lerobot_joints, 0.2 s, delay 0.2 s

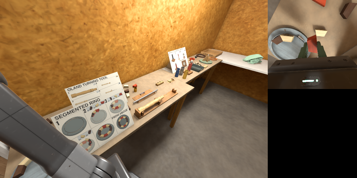R joints -33 37 86 0 57 -16, 510 210 123, 0 0 -100, 75 -66 0, 27. Torso joints 453. Base. Camera -100 -52 689, 63 -49 -60, -61 -79 0
{"j1.pos": -32.5, "j2.pos": 37.0, "j3.pos": 86.5, "j4.pos": 0.0, "j5.pos": 56.5, "j6.pos": -16.2, "grip.pos": 24, "t1.pos": 453.2, "forward.pos": 0.0, "left.pos": 0.0, "turn_left.pos": 0.0}

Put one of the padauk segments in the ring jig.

{"j1.pos": -36.9, "j2.pos": 35.0, "j3.pos": 91.5, "j4.pos": -0.1, "j5.pos": 53.6, "j6.pos": -29.1, "grip.pos": 0, "t1.pos": 453.2, "forward.pos": 0.0, "left.pos": 0.1, "turn_left.pos": 0.0}
